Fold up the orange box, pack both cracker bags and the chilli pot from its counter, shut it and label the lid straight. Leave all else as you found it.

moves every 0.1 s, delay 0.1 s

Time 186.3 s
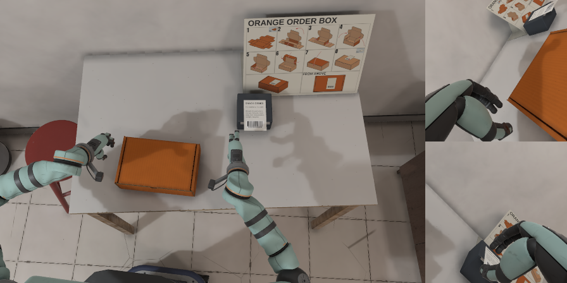C570 R513798359502580560503440580027t513520604i518559605m504561605e545783246 L408793350502600505463505407028t513481605i518441605m503441605e329761298

R532499513512499500500
R509500504
R499498500
hold
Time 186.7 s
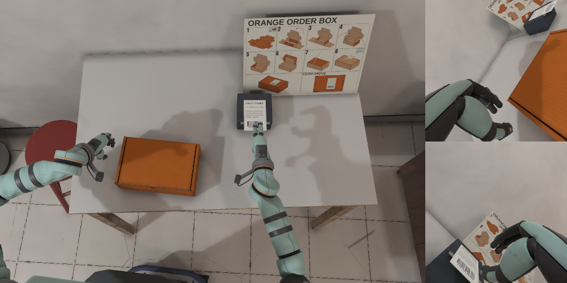C570 R525798364502571571501429571032t513517604i518562605m504562606e545785245 L408793350502600505463505407028t513481605i518441605m503441605e329761298

hold
hold
hold
hold
R498498499
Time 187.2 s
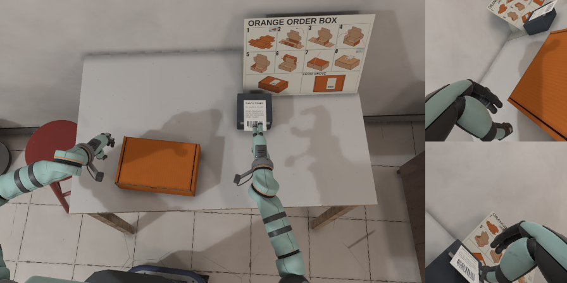C570 R525798364502571571501429571032t513517604i518562605m504562606e544785245 L408793350502600505463505407028t513481605i518441605m503441605e329761298

hold
hold
hold
R499512502511500500500
R500525504521500500500
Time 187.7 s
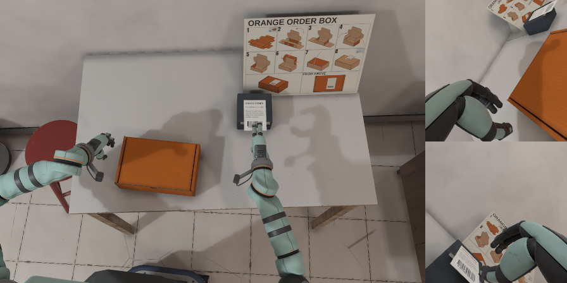C570 R525797364501569573501427569032t513517604i518562605m504562606e540791244 L408793350502600505463505407028t513481605i518441605m503441605e329761298

R502531503521501499500
R500530503518501499500
R498523508512501500500
R498513513506501500500
